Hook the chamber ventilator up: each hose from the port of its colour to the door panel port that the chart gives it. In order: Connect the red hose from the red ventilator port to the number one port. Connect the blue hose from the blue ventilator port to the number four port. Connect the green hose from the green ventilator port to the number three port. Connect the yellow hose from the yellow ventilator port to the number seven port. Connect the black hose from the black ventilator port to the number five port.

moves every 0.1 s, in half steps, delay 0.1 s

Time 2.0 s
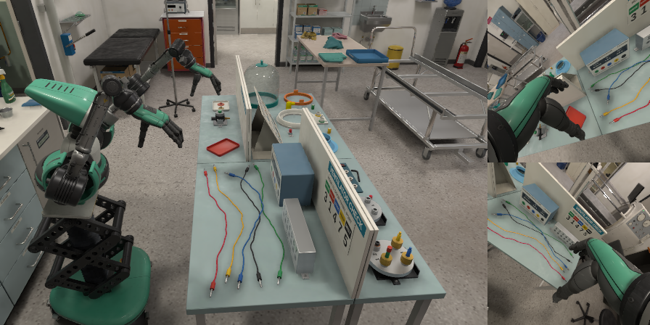C532 R435626479500600499598500519096t515488623i521606624m504606625r487607622l472604602e371647448 L456634607500600500402500481096t515512623i521394624m504394625r487393622l472396602e372637636

hold
Lm500502500
Li498500500m500519499r500511501l500502501
Li496500500m500544485r500542494l502524507
Li495500500m501556462r502564467l506554496
Lm502543456r503553448l507562468
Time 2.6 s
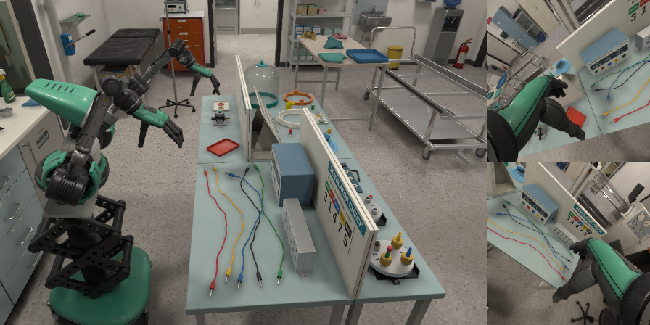C532 R435626479500600499598500519096t515488623i521606624m504606625r487607622l472604602e371647448 L456634607500600500402500481087t515512623i518395624m504426619r487420621l473409608e372637636

Li498500500m502520467r502526452l504540454
Lm501505486l502514464
Lm501502493
Lm500500495r500499497l501500497
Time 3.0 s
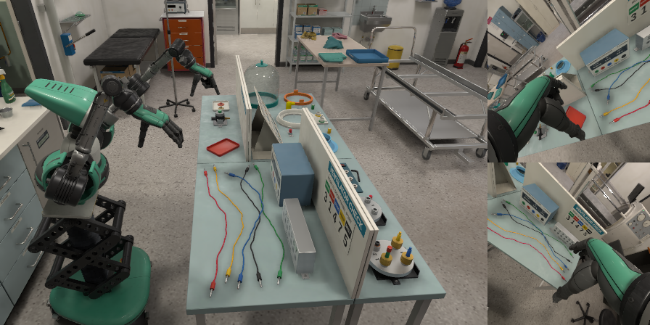C532 R435626479500600499598500519096t515488623i521606624m504606625r487607622l472604602e371647448 L456634607500600500402500481071t515512623i516395624m506456579r490460568l478462565e372637636

Rm500498500 Ll501500498
Ri498500500m500481499r500489501l500498501 Ll501500498
Ri496500500m500456485r500458494l502476507
Ri495500500m502444462r502436467l506446496 Ll500500498
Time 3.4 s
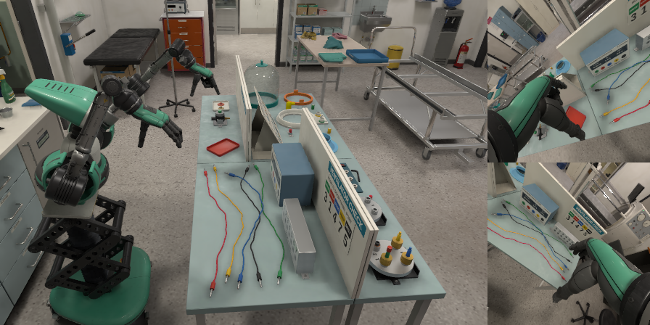C532 R435626479500600499598500519096t515488623i520606624m504596625r487601622l472603603e371647448 L456634607500600500402500481072t515512623i516395624m506456574r490460566l479462562e372637636

Ri496500500m502457456r503447447l507438468
Rm502480467r502475452l504460454
Rl502486464 Ll500499499
Rm500498493r500500493
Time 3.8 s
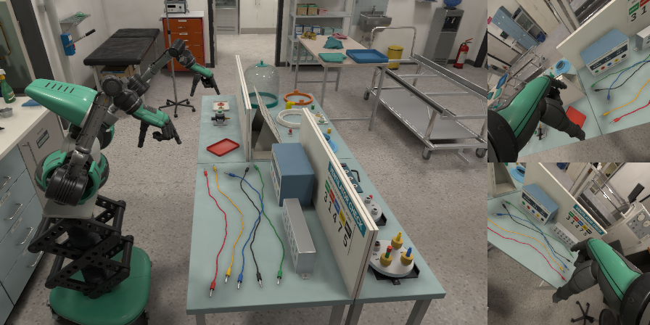C532 R435626479500600499598500519072t515488623i516605624m506544580r490540571l478538570e371647448 L456634607500600500402500481072t515512623i516395624m506456574r490459566l479462561e372637636

Rm500500495r500500498l501500497
R500502500l501500498 L500502500
Rr500500499l501500498e495496494 Le497494508
Re490490487 L500502500e495488513
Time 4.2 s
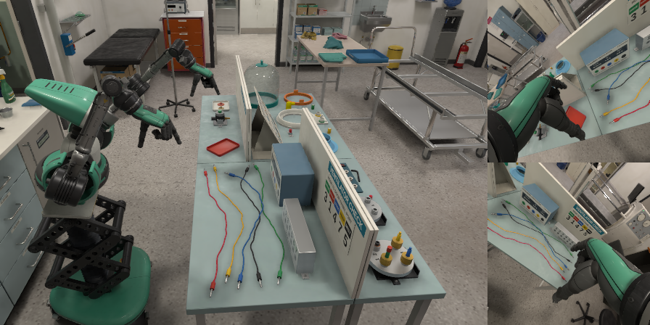C532 R435627479500600499598500519072t515488623i515605624m506543574r490540567l479538563e371647448 L456634607500600500402500481072t515512623i516395624m506456574r490459566l478461560e372637636

Rl500500498e486484484 Le492480517
Re485486483 Le492480517
R500500500e483484484 L498500501e492480517
Rl500501499e485486487 Le493482512
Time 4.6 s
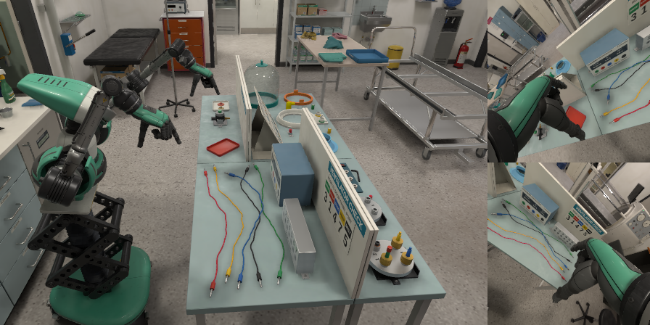C532 R435626479500600499598500519072t515488623i515605624m506544574r490540566l479538561e368644445 L456634607501600500402501481072t515512623i516395624m506456574r490459566l478461560e371634639

R500498500e489490492 L500500500e495486509
R500500500
R500498500
hold
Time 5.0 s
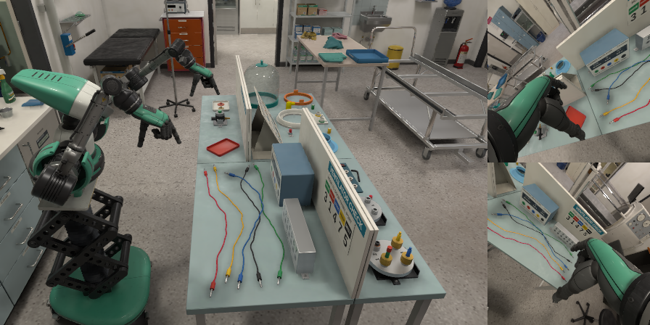C532 R435626479500600499598500519072t515488623i515605624m506544574r490540566l478539560e366642443 L456634607500600500402500481072t515512623i516395624m506456574r490459566l478461560e370631641

hold
hold
hold
B503499500
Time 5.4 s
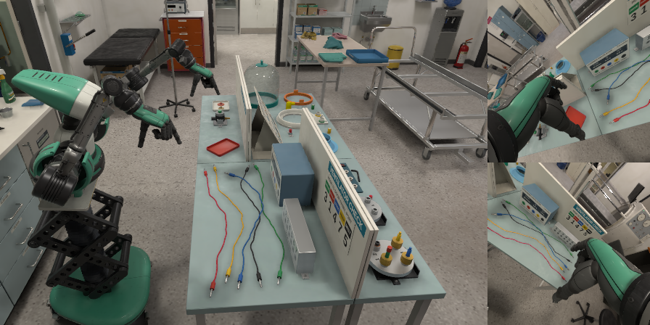C532 R435626479500600499598500519072t515488623i515605624m506544574r490540566l478539560e366642443 L456634607500600500402500481072t515512623i516395624m506456574r490459566l478461560e370631641

B508496500
B515492500
L508502498 B521488500
B527485500
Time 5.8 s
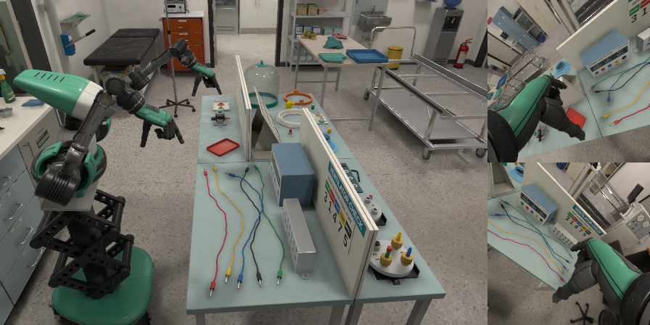C532 R439626478501600499598499519072t515488623i515605624m506544574r490540566l478539560e370642442 L459634606501600500402501481072t515512623i516395624m506456574r490459566l478461560e373631640

B531483500
B535482500
B537480500
B539479500
